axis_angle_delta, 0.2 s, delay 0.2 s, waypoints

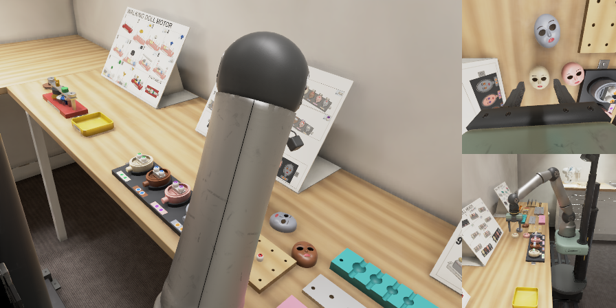R 457 262 52, 0 0 -100, -100 -7 0, 60. Base. Camera -97 -204 558, 60 61 -52, 73 -68 5

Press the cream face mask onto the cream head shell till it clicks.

position: 0.0 0.0 -1.0; rotation: 0.11 -0.52 -0.85 0.4
base: 0.0 0.0 0.0
